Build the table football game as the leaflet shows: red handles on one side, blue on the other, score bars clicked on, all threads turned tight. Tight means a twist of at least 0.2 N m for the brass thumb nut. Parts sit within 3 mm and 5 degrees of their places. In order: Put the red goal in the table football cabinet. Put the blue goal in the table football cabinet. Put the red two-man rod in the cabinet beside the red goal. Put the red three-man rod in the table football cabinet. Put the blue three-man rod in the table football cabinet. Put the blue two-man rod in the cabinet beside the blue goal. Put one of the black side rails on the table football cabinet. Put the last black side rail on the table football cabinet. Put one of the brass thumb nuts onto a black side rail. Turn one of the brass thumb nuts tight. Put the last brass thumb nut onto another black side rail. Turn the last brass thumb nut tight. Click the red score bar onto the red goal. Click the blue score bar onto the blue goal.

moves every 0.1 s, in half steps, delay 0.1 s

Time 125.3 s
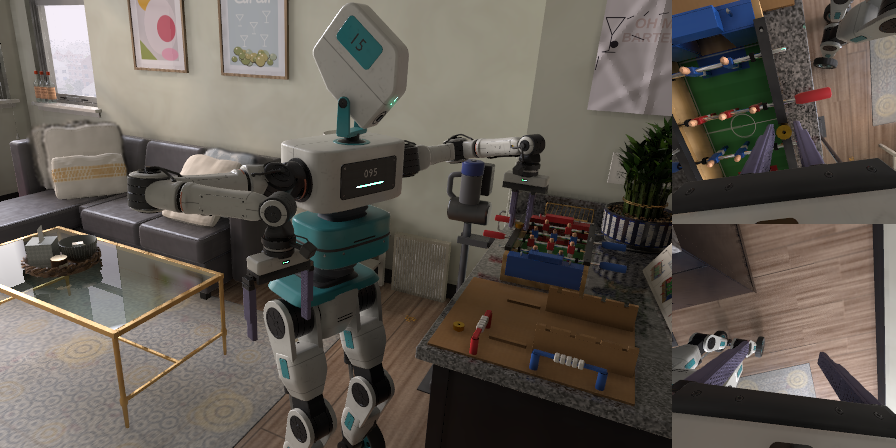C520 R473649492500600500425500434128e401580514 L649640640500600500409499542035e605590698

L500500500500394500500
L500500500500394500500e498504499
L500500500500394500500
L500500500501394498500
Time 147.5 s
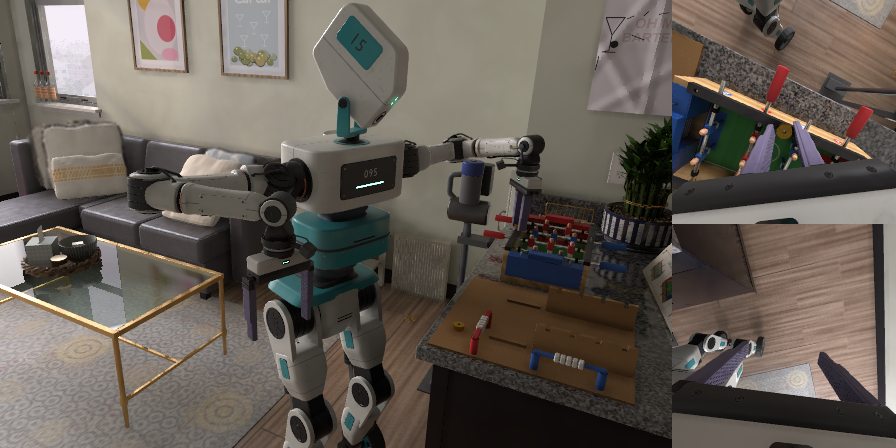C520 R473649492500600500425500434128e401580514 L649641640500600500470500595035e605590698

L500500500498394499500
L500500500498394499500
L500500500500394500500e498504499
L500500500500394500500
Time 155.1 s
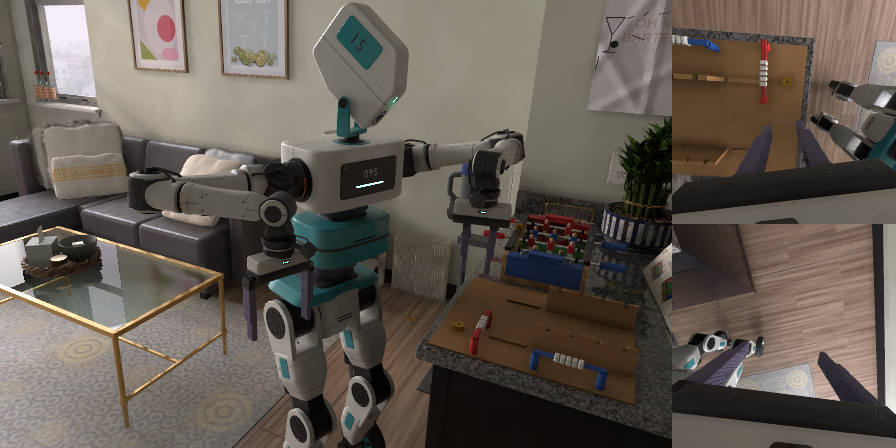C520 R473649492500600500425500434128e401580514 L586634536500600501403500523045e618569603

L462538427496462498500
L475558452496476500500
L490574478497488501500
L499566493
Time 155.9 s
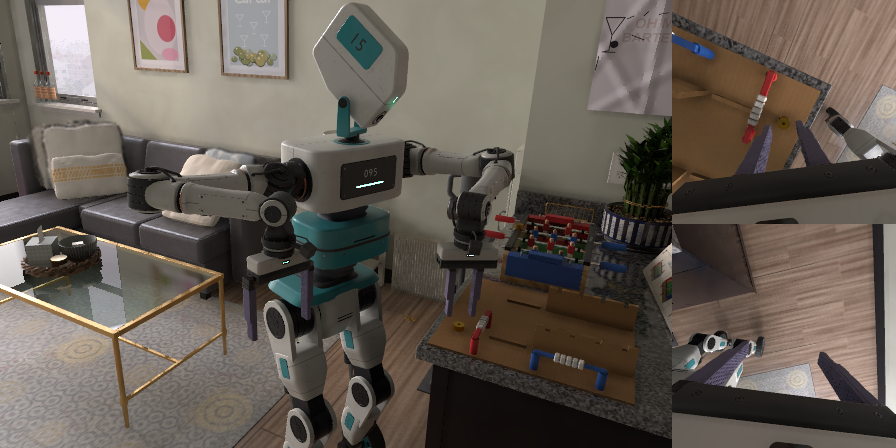C520 R473649492500600500425500434128e401580514 L577654520500600500400500494045e609579587

hold
L500500500
hold
hold
L500506500500506500500
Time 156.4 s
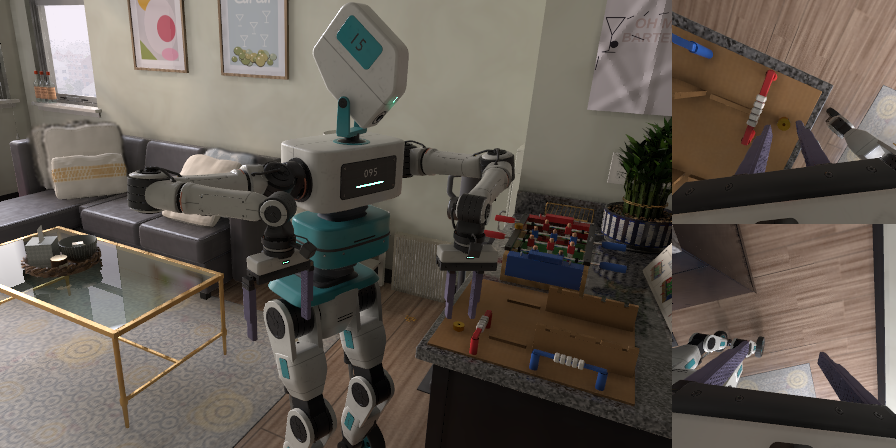C520 R473649492500600500425500434128e401580514 L577655520500600500400500494045e609579587

L500512500500514500500
L500522500500516500500
L500532500500514500500
L502534501
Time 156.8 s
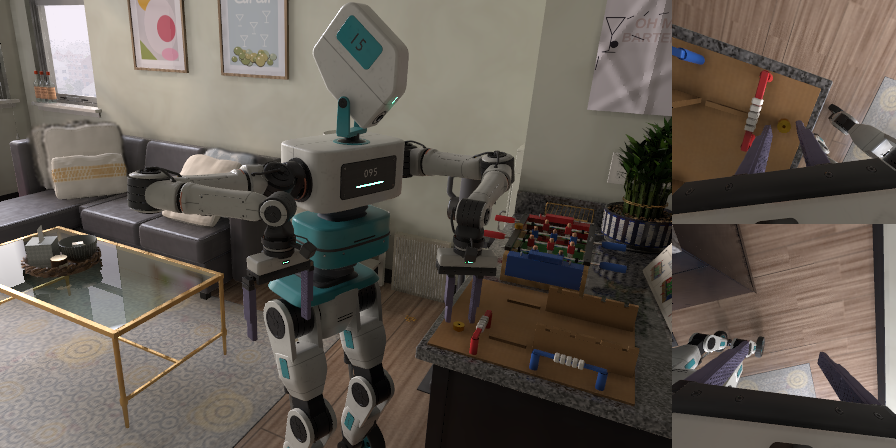C520 R473649492500600500425500434128e401580514 L577659520500600500400500505045e609582587

L500528500500502500460
L500516500500500500460
L500506500500500500460
L500500500500500500460
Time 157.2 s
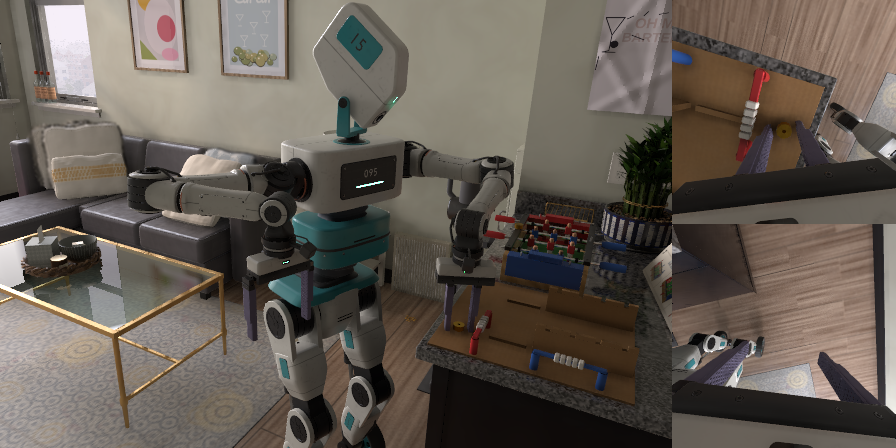C520 R473649492500600500425500434128e401580514 L577663520500600500400500506026e609584587

L500500500500500500475
hold
L500494500
L500470500
L500442500
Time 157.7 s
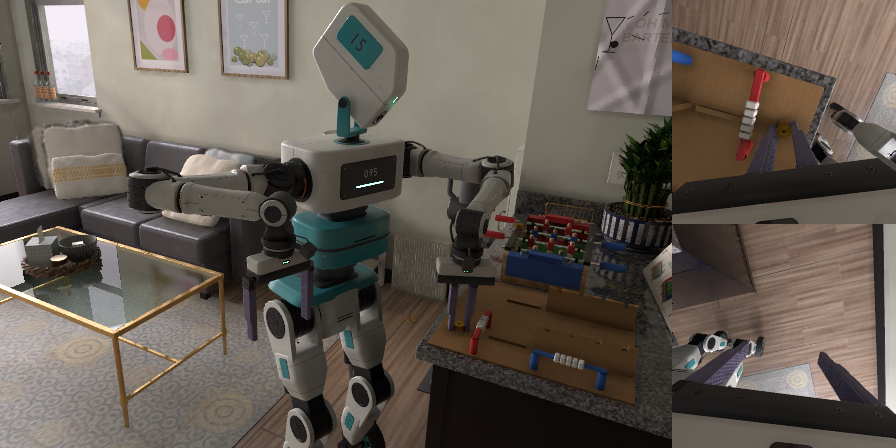C520 R473649492500600500425500434128e401580514 L577662520500600500400500506025e609584587

L500414500e498450506
L503398503500498500500
L512398512500490500500
L528412525502478501500
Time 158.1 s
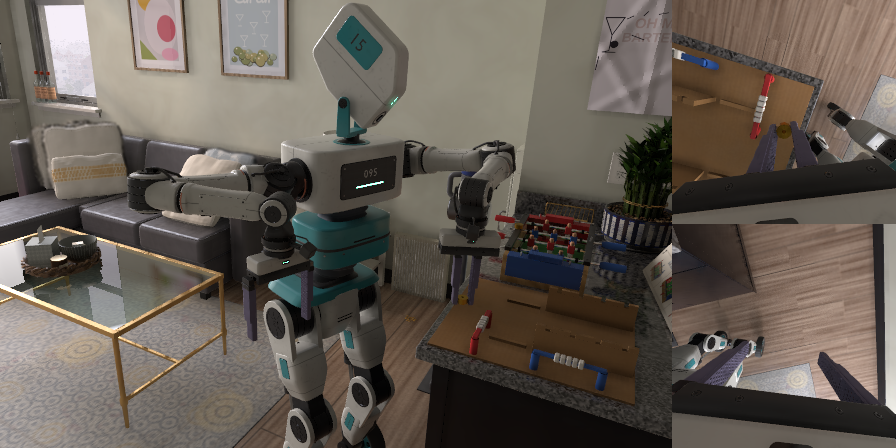C520 R473649492500600500425500434128e401580514 L578642520500600499400500504025e609574588

L554440542502460501500
L574470560502444501500
L584484568500438500500
L586486569500436500500
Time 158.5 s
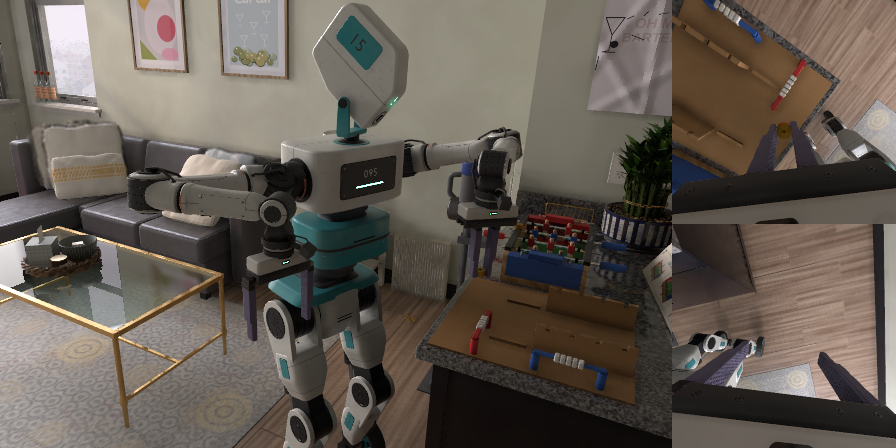C520 R473649492500600500425500434128e401580514 L591631531500600499405499470025e616567599

L584486568502436501500
L584486568503436499500
L584488568503436499500e522492577
L584490568502436501500e517494577
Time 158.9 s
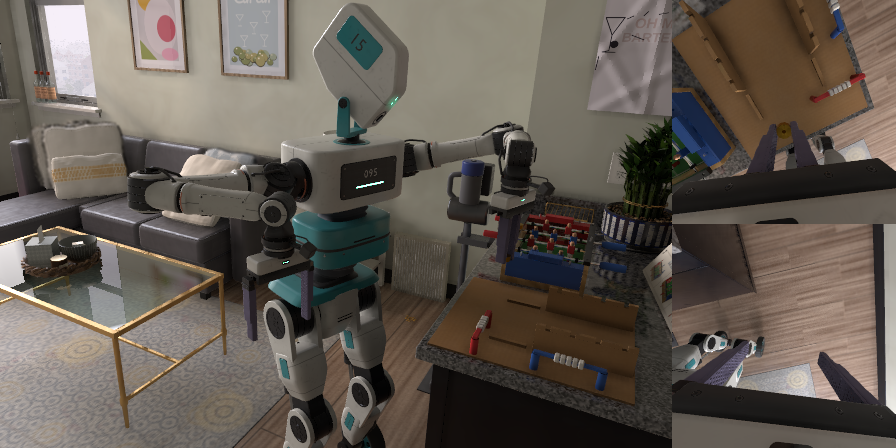C520 R473649492500600500425500434128e401580514 L612628548500600499436499424025e625566623

L582488568500438500500
L584488568501438498500
L583490570503436499500
L584490568503436499500
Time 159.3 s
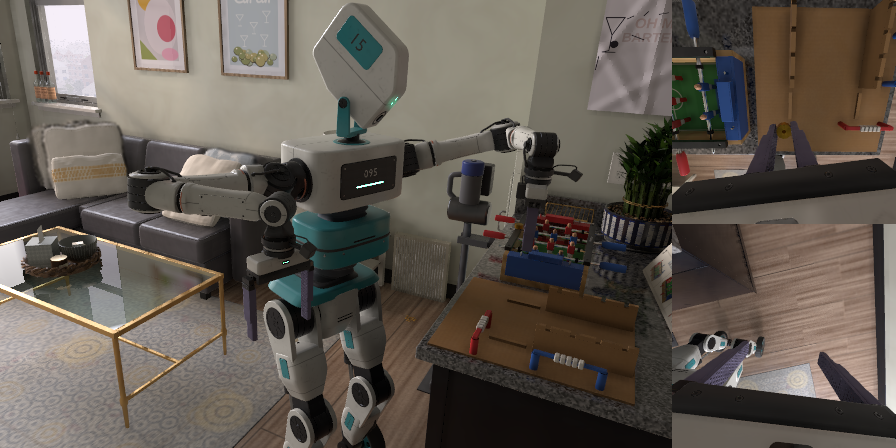C520 R473649492500600500425500434128e401580514 L631625564500600499480499402025e628567639

L584492568501436498500
L584492568500436500500
L584492568502436501500
L586492569503436499500e496500535
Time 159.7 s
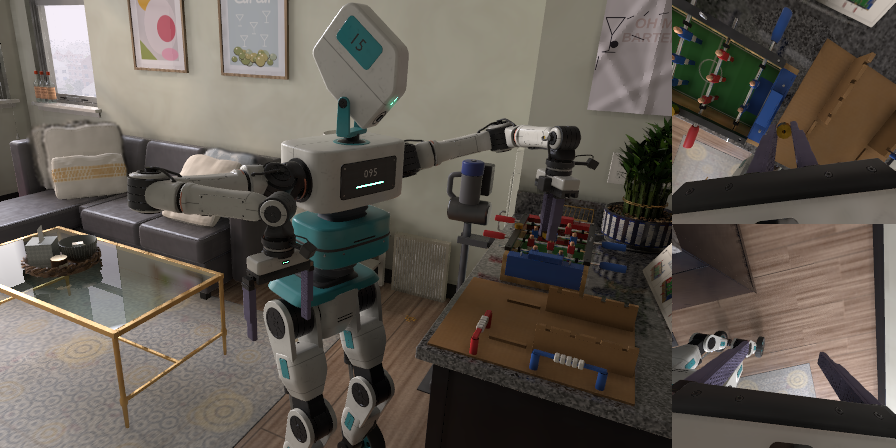C520 R473649492500600500425500434128e401580514 L650623579499600499530500404025e628569650

L586494569501436498500
L584494568501438498500
L584494568501438498500
L584494568501436498500
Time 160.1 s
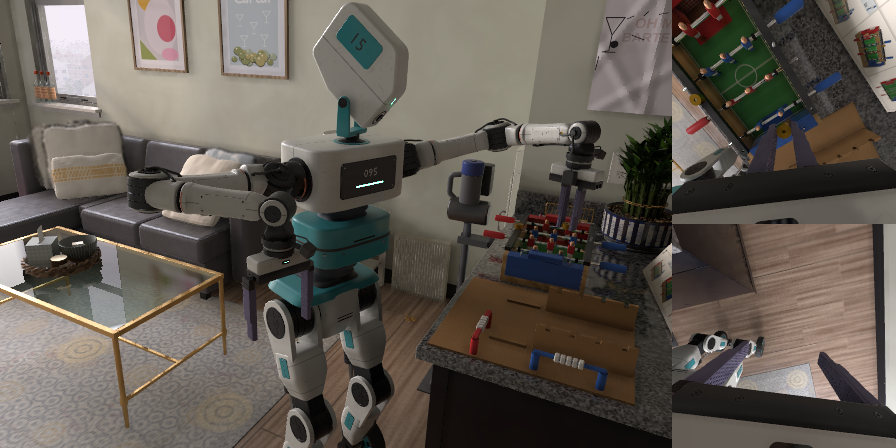C520 R473649492500600500425500434128e401580514 L669622595499600499571500430025e627570656

L584496568503436499500
L584498568503436499500
L583498566501438498500
L577500559501444498500
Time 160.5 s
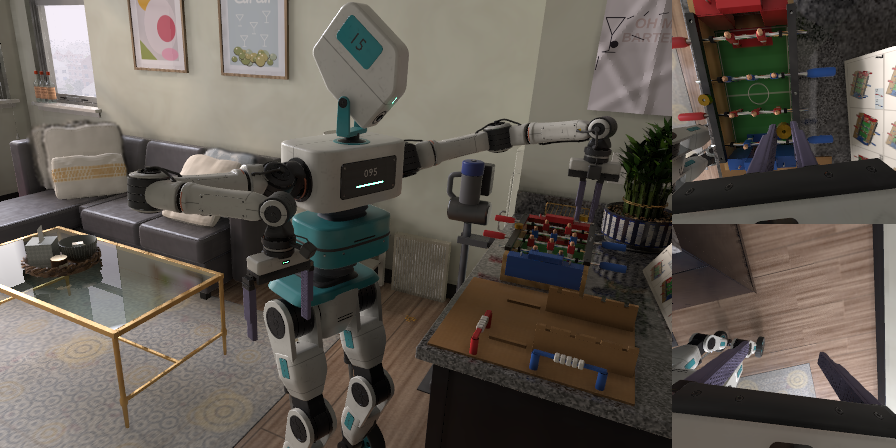C520 R473649492500600500425500434128e401580514 L685621609499600500595501467025e628570654

L557514540502462496500
L534526517503482497500
L516524503
L505516498
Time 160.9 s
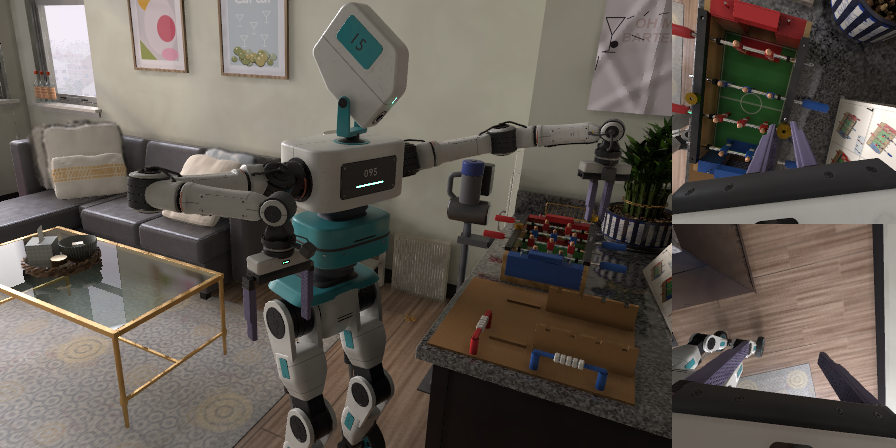C520 R473649492500600500425500434128e401580514 L696626616499600500600501492025e629572647

L501506498498500499500
hold
hold
hold
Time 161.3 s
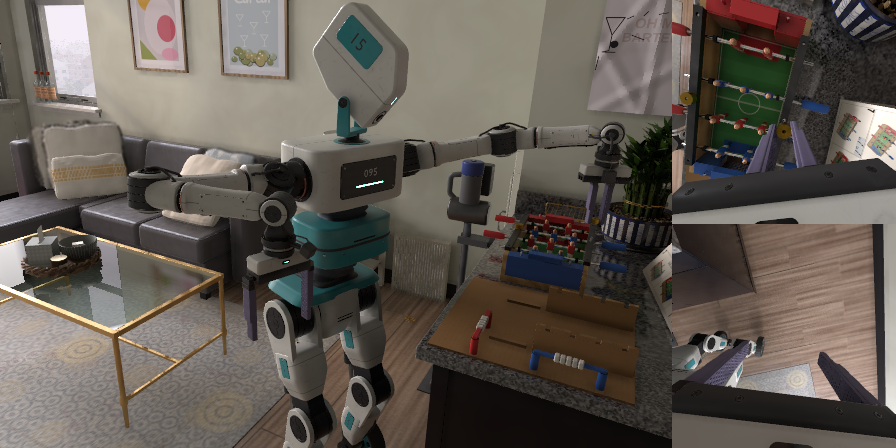C520 R473649492500600500425500434128e401580514 L696626616500600500600500492025e629572647

hold
L499500497
hold
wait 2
L500518500
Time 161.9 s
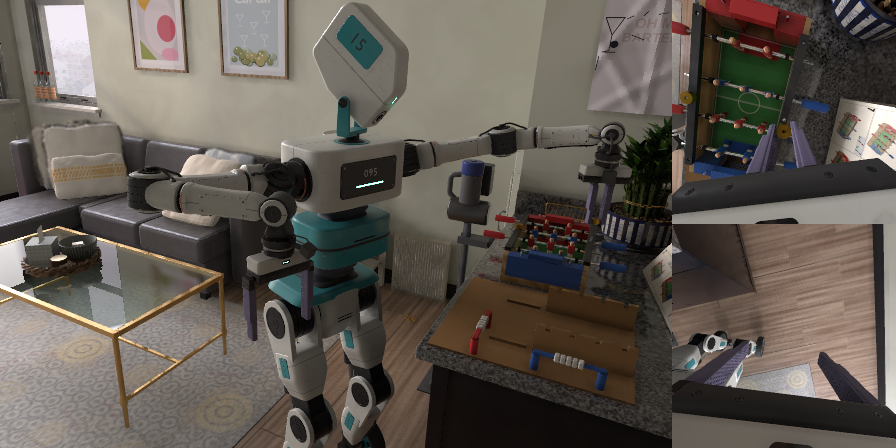C520 R473649492500600500425500434128e401580514 L696626615500600500600500492025e629572647

L500536500
L500540500
L500536500
L500528500
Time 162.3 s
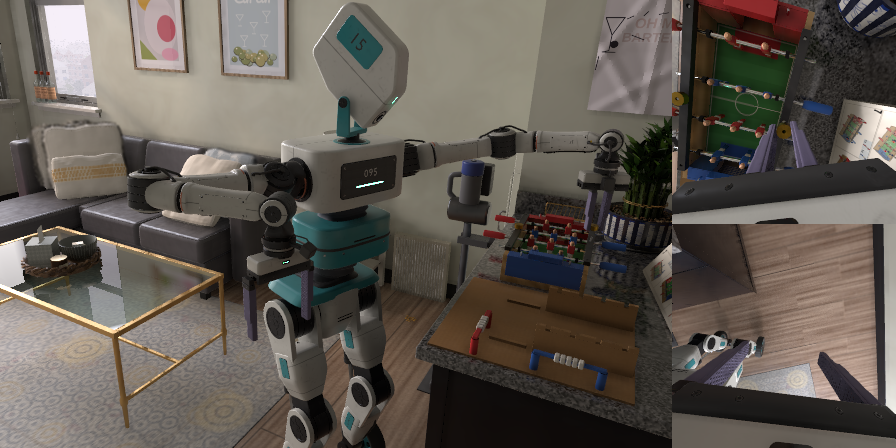C520 R473649492500600500425500434128e401580514 L696633615500600500600500492025e629575649

L500518500
L500516500
L500516500
L500514500
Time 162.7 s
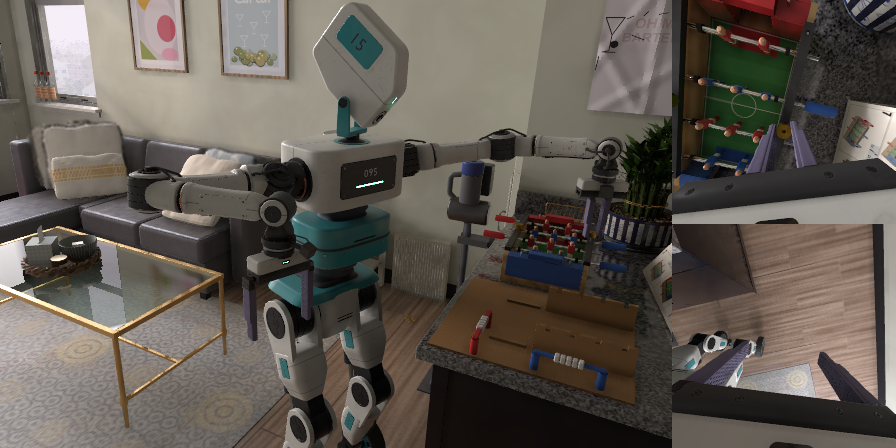C520 R473649492500600500425500434128e401580514 L696638616500600500600500492025e629577650

L500510500
hold
hold
hold
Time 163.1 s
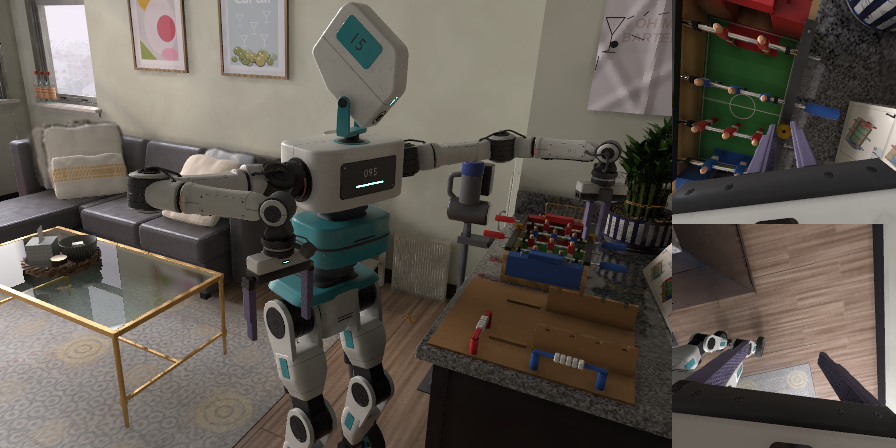C520 R473649492500600500425500434128e401580514 L696640616500600500600500492025e629577650

L501504498500546500500e498494499
L501504498500592500500
L501504498500606500500
L501504498500606500500
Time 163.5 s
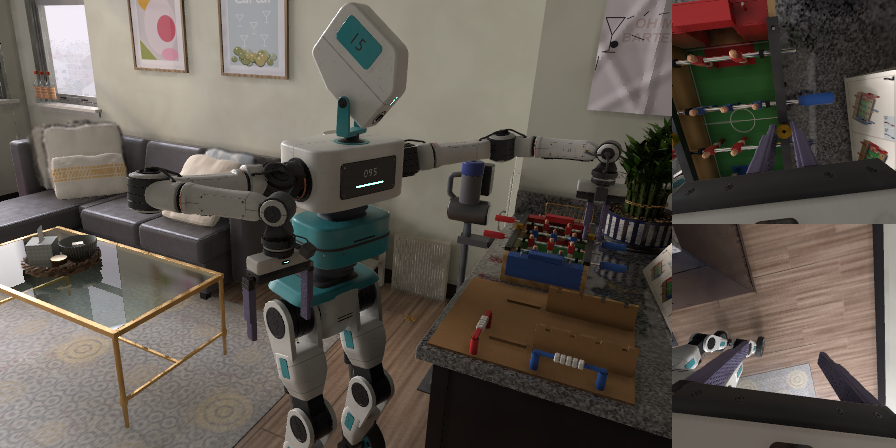C520 R473649492500600500425500434128e401580514 L696640616500600500587500450025e629577650

L501504498500608500500
L501504498500608500500
L501504498500608500500
L502502496500608500500
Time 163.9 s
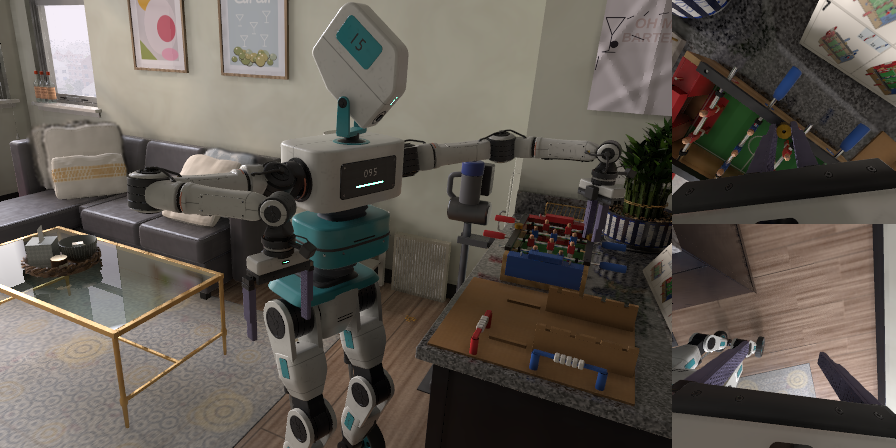C520 R473649492500600500425500434128e401580514 L696640616500600500512500401025e630577650

L502502496500608500500
L502502496500608500500
L502502496500608500500
L500502496500608500500
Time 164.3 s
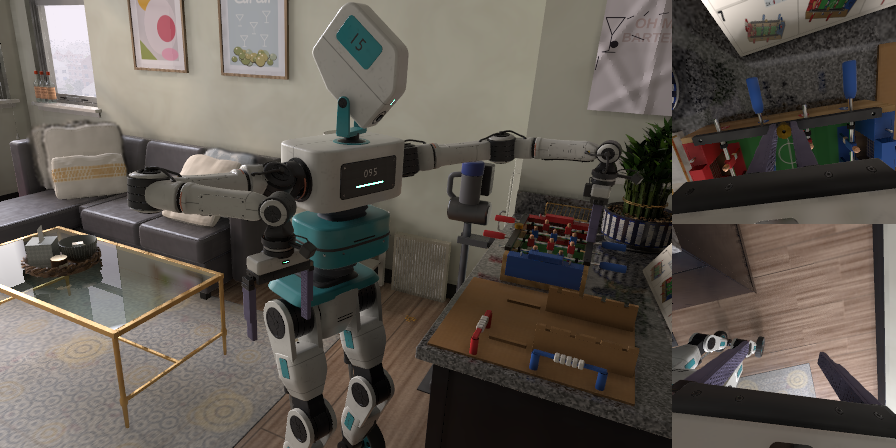C520 R473649492500600500425500434128e401580514 L696640616500600500444500417025e630578650

L500502496500608500500
L500502496500608500500e501494498
L500502496500608500500
L500502496500610500500
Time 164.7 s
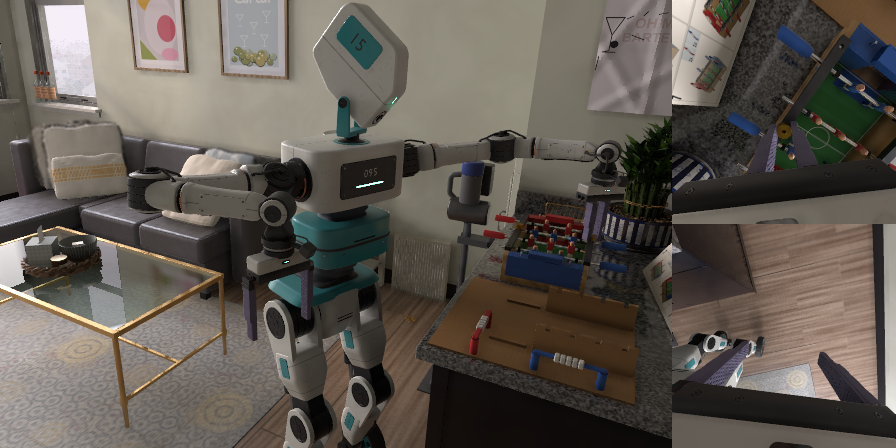C520 R473649492500600500425500434128e401580514 L696640616500600500400500494025e629578651

L500502496500610500500
L500502496500608500500
L500502496500608500500
L499502497500608500500
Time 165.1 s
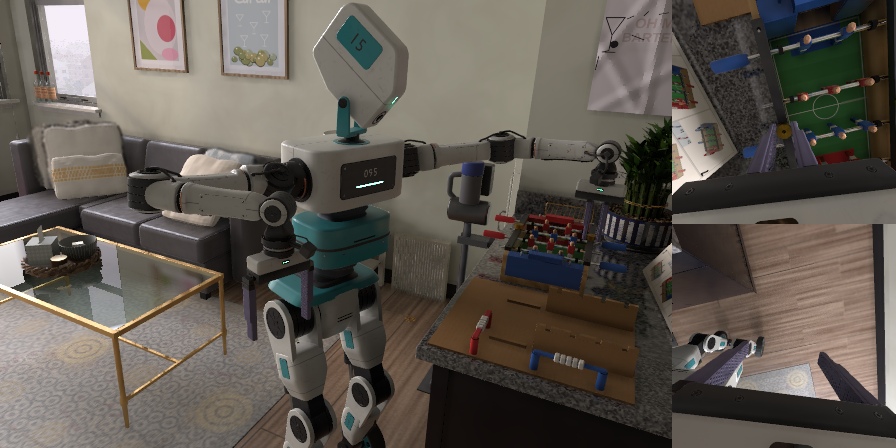C520 R473649492500600500425500434128e401580514 L696640616500600500421500562025e629578651

L499502497500608500500
L497502497500608500500
L499502497500608500500
L499502497502602501500
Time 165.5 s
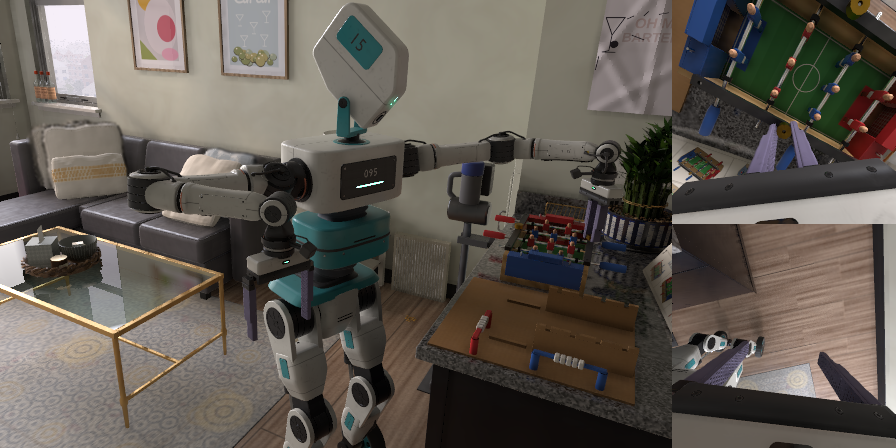C520 R473649492500600500425500434128e401580514 L696640616501600500502500600025e630579651

L499502497500562500500
L499502497500522500500
hold
hold
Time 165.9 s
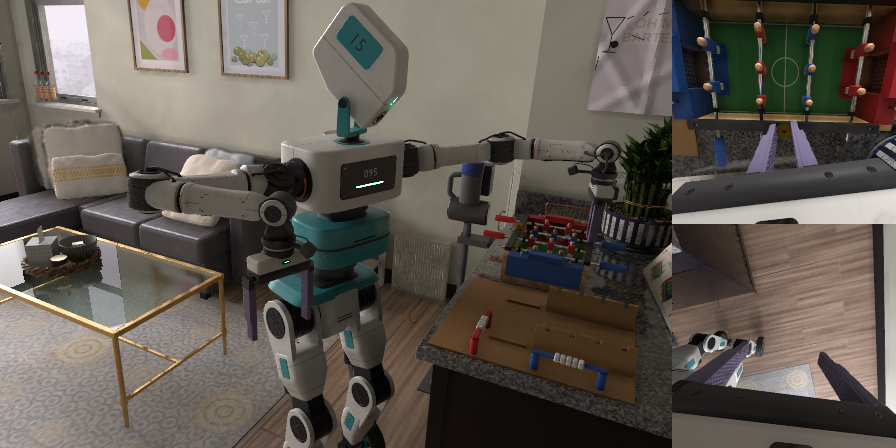C520 R473649492500600500425500434128e401580514 L696640616501600500530500596025e630579651

L499502497500500500510
hold
hold
hold
L500500500500494500500
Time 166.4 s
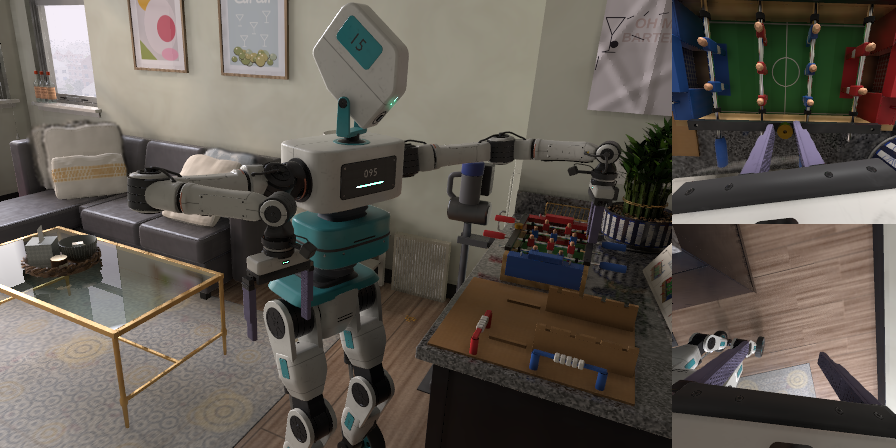C520 R473649492500600500425500434128e401580514 L696640615500600500530500596035e630579651

L499500502500454500500e500492500
L500500500500414500500
L501498498500398500500
L500500500500394500500
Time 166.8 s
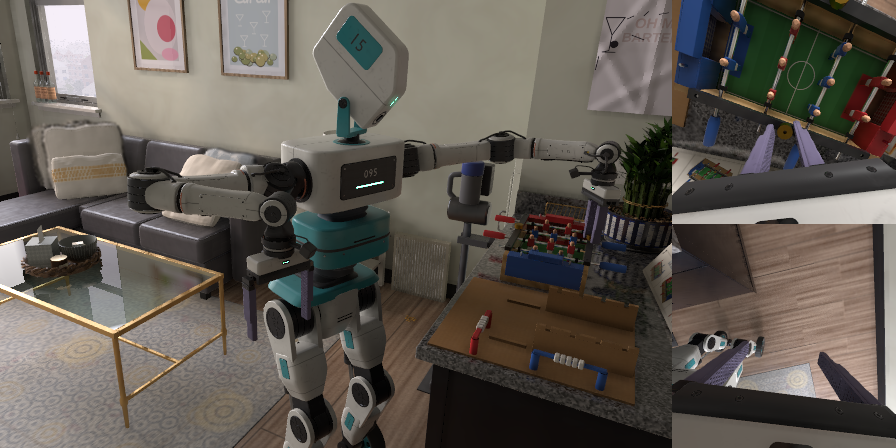C520 R473649492500600500425500434128e401580514 L696640615500600500476500597035e629578651

L499500502500392500500
L499500502500392500500
L500500500500394500500
L501500498500394500500
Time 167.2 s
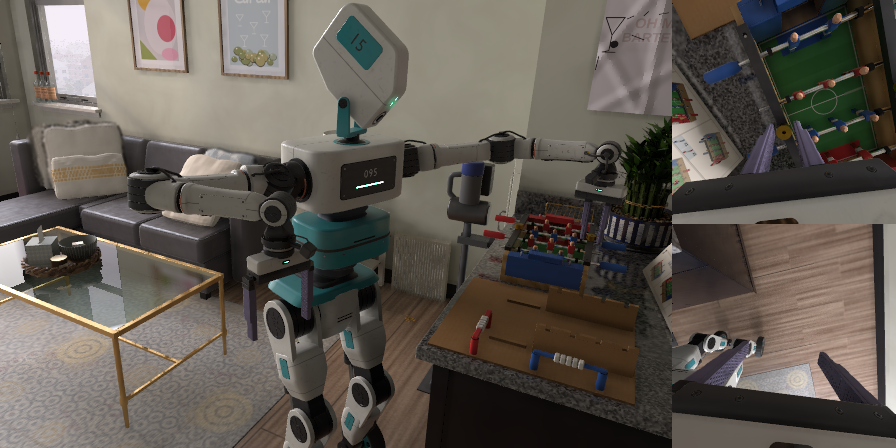C520 R473649492500600500425500434128e401580514 L696640616500600501418500557035e629578651

L501500498500394500500
L500500500498394499500
L500500500498394499500e498492506
L500500500500394500500
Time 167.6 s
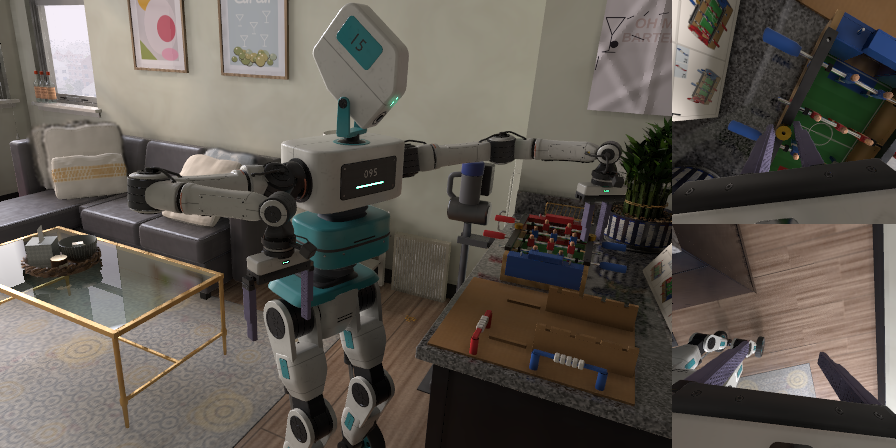C520 R473649492500600500425500434128e401580514 L696640615500600500402500478035e630579650

L500498500500394500500
L500500500500392500500
L501500503500392500500
L500500500500394500500
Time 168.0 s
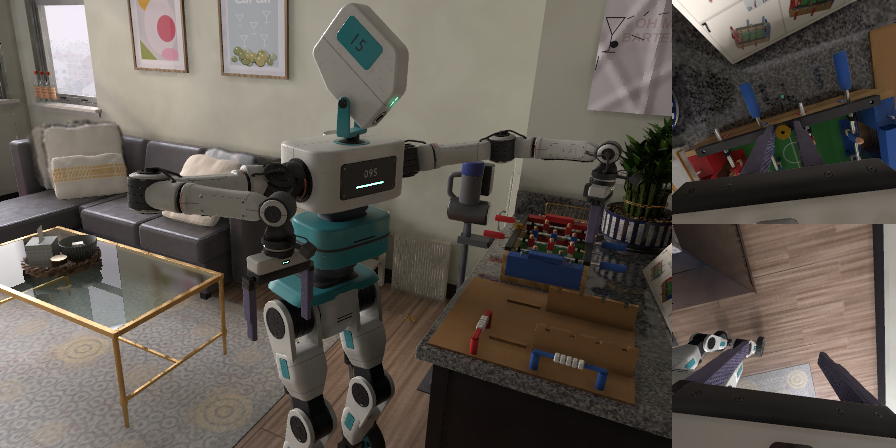C520 R473649492500600500425500434128e401580514 L696640615500600500459500409035e629578650

L500500500500394500500
L500500500500394500500
L500500500500394500500
L500500500502394501500
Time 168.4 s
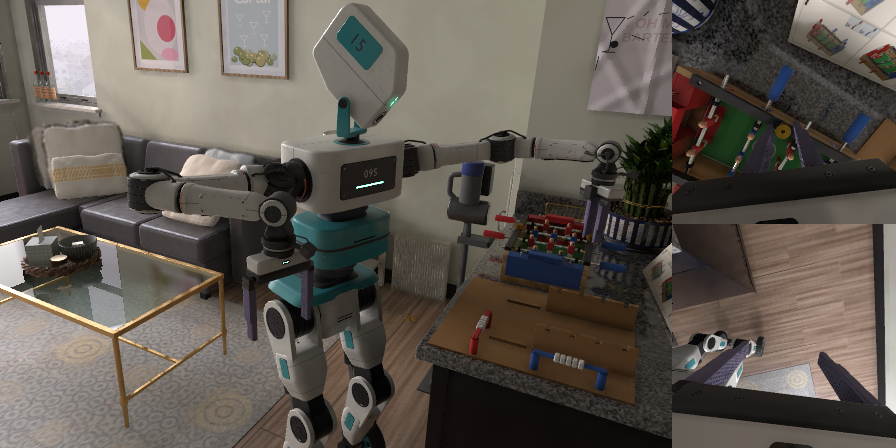C520 R473649492500600500425500434128e401580514 L696640615500600499539499408035e629578651

L500500500502394501500
L500500500500394500500e500492500
L500500500500394500500
L500498500500394500500
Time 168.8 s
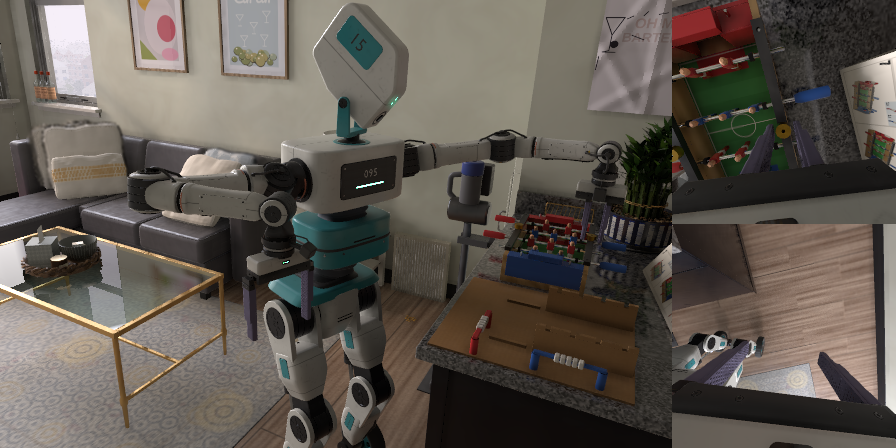C520 R473649492500600500425500434128e401580514 L696640616500600500590500456035e629577650

L500500500500394500500
L500500500500392500500
L500500500500392500500
L500500500500402500500
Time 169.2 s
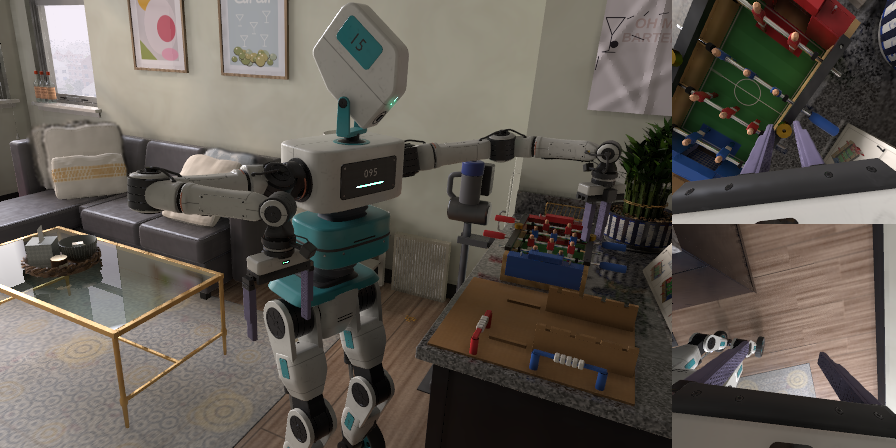C520 R473649492500600500425500434128e401580514 L696640615500600500589500546035e629577650

L500500500500440500500
L500500500500480500500
hold
L500500500500500500465
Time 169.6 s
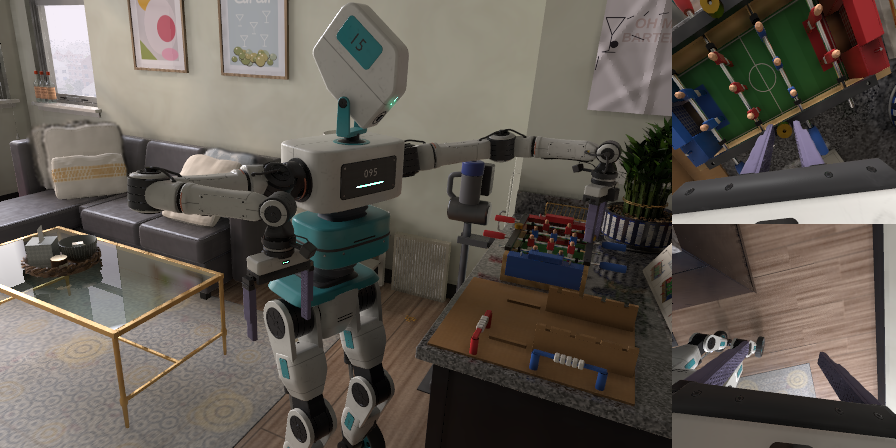C520 R473649492500600500425500434128e401580514 L696640615500600500573500568035e629577651

hold
hold
hold
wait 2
L498500499500508500500
